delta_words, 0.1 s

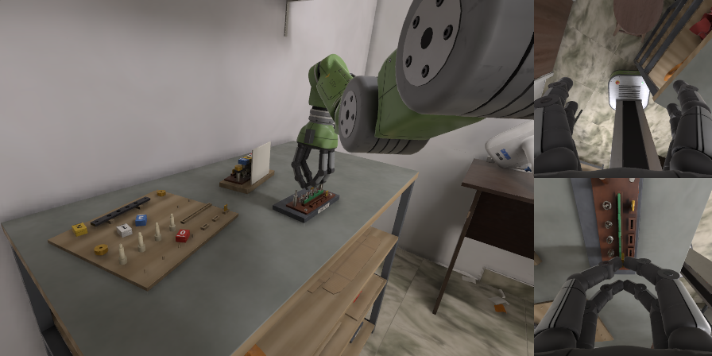R 122 269 655, -8 99 -7, 79 1 -62, 0, tips 18 -7 146, 18 7 146, -18 6 146, -18 -5 146. L -255 166 66, 0 100 0, 16 0 99, 126, tips 18 74 147, 18 -74 147, -18 -74 147, -18 74 147. Base. Camera 357, 2 37 93, 100 -6 0

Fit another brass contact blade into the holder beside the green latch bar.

R right 19 down 23 away 2 cw 1 tipright 1t500509496i500487494m500486493r500514493 L right 0 tipaway 0 B500500500
